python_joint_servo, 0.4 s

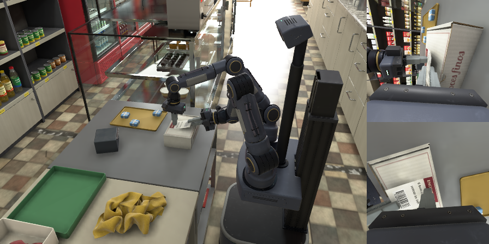R joints -33 44 -10 68 -12 77 -53, 526 -17 786, 1 0 -100, 99 -14 1, 0. L joints -52 36 4 126 -110 70 50, 441 -22 796, 95 7 -30, -30 -1 -95, 8. Torso joints 252. Base. Camera 89 1261 1661, 25 -80 -54, -96 -27 -3
right.servo_j([-0.580, 0.768, -0.175, 1.182, -0.201, 1.351, -0.927])
right.gripper.move(0.000)
left.servo_j([-0.912, 0.635, 0.068, 2.194, -1.913, 1.230, 0.875])
left.gripper.move(0.008)
torso.move(0.252)
base.move(0.000, 0.000, 0.000)

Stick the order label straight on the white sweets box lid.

right.servo_j([-0.577, 0.774, -0.176, 1.186, -0.202, 1.347, -0.928])
left.servo_j([-0.956, 0.606, 0.097, 2.225, -1.848, 1.265, 0.866])
left.gripper.move(0.009)
